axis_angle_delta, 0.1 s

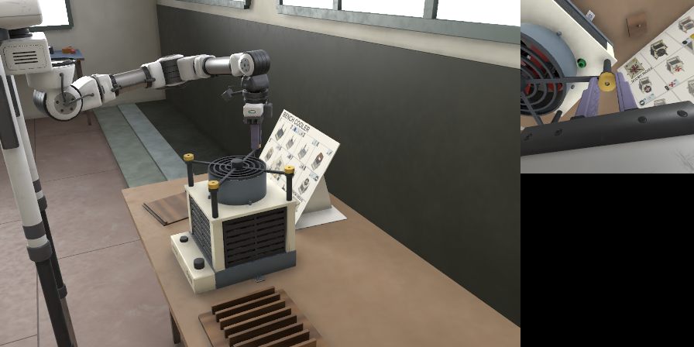R 728 -260 290, 0 0 -100, 57 82 0, 25. Base. Camera 214 -1379 725, 39 83 -40, 90 -43 -2

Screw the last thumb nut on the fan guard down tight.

position: 0.0 0.1 0.0; rotation: 0.15 -0.36 -0.92 1.1; gripper: 1.4
base: 0.0 0.0 0.0
